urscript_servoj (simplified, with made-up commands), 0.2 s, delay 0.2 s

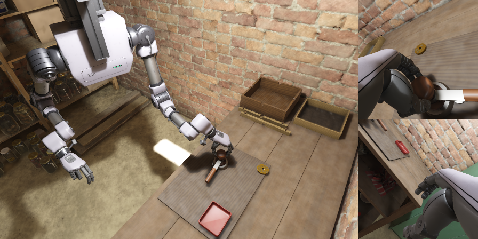R joints -45 18 133 22 -33 -27, 292 -278 141, 35 -6 -93, 82 51 28, 68, tips 15 5 125, 24 89 126, 5 88 125, -11 40 66, -27 37 60. L joints 9 1 85 -29 -73 57, 505 359 100, 0 -1 -100, -59 -81 1, 42, tips 16 -18 124, 23 -76 125, 5 -75 125, -12 -42 56, -28 -40 51. Torso joints 785. Base. Camera 1040 -136 982, -67 34 -66, 51 86 -8
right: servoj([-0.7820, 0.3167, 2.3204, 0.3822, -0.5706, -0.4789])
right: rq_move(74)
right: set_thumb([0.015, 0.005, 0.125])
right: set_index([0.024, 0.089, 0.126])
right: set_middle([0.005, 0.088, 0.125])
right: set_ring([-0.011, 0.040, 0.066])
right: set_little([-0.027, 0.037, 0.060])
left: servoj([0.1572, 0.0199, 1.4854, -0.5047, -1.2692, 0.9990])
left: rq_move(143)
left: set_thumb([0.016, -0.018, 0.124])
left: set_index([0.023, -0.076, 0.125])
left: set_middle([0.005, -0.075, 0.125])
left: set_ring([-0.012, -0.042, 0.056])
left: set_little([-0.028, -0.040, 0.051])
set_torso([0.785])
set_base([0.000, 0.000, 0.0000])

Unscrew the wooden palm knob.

right: servoj([-0.7824, 0.3189, 2.3211, 0.3840, -0.5707, -0.4774])
right: rq_move(75)
right: set_little([-0.027, 0.038, 0.060])
left: servoj([0.4298, -0.0355, 1.0775, -0.6460, -1.6933, 1.8497])
left: rq_move(182)
left: set_thumb([0.017, -0.044, 0.118])
left: set_index([0.022, -0.062, 0.123])
left: set_middle([0.005, -0.064, 0.122])
left: set_ring([-0.012, -0.043, 0.055])
left: set_little([-0.027, -0.040, 0.051])
set_base([0.000, 0.000, 0.0001])
